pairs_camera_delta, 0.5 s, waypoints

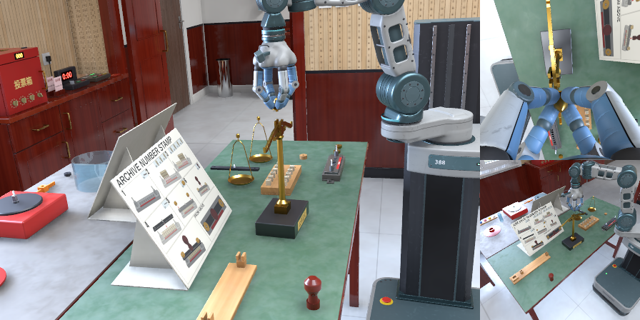R 97 -153 1365, 7 94 33, -34 -28 90, 11, tips 0 -14 156, 15 0 157, 0 16 157, -15 0 157. Base. Camera 1413, -7 -94 -33

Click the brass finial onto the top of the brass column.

position x=+2 y=+18 z=-17 rotation rx=-0.2 ry=-0.1 rz=+0.0 grip=-11 thumb thumb_x=+0 thumb_y=+28 thumb_z=-19 index index_x=-42 index_y=+0 index_z=-35 middle middle_x=+0 middle_y=-43 middle_z=-37 ring ring_x=+41 ring_y=+0 ring_z=-34 | base forward=+0 left=+0 turn_left=+0.0
